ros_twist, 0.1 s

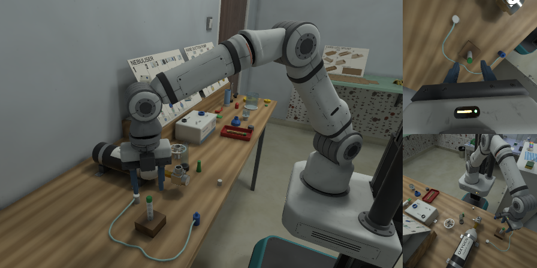R 496 434 137, 1 0 -100, -76 -64 0, 50. Camera 192 828 532, 35 -82 -45, -91 -41 4

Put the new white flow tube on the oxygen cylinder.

twist: {linear: {x: 0.003, y: 0.004, z: -0.005}, angular: {x: -0.01, y: 0.03, z: 0.03}}
gripper: {position: 0.050}
